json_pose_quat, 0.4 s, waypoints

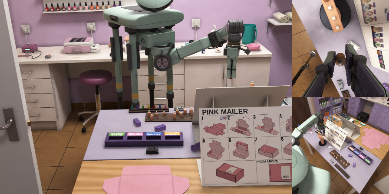R 733 97 246, 0 -1 -100, 60 -80 1, 17. Base. Camera 1973 -1147 830, -80 47 -38, 52 86 -4
{"arm": {"position": [0.733, 0.097, 0.246], "rotation": [0.004, 0.948, 0.319, -0.003], "gripper": 0.017}, "base": [0.000, 0.000, 0.000]}

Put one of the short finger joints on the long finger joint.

{"arm": {"position": [0.802, 0.186, 0.275], "rotation": [0.000, 0.945, 0.326, 0.003], "gripper": 0.000}}
